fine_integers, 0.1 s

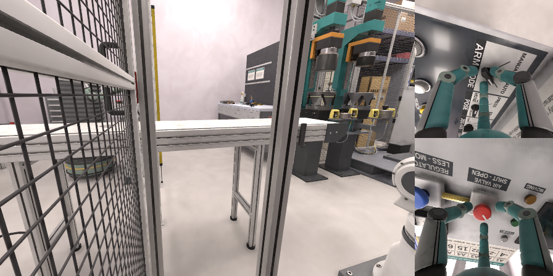R 660 -121 1070, 100 2 0, -2 97 26, 48, tips 0 -32 146, 28 16 147, -27 16 146. L 595 254 941, 0 0 -100, 70 72 0, 27, tips 0 22 147, 19 -11 147, -19 -11 147. Base. Camera 903 -2443 1014, 25 94 -24, 97 -26 1
66007,-12140,107045,1910,15633,2183,4780,0,-3205,14646,2770,1611,14683,-2729,1594,14631,59524,25384,94149,-11823,-29082,16,2740,0,2168,14679,1873,-1078,14654,-1891,-1084,14652,0,0,0

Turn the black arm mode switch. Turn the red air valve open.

66006,-12134,107042,1913,15637,2185,4748,0,-3159,14639,2774,1621,14677,-2733,1603,14626,59441,25346,94246,-11819,-29084,21,2768,0,2151,14616,1903,-1086,14664,-1920,-1096,14663,3,8,0
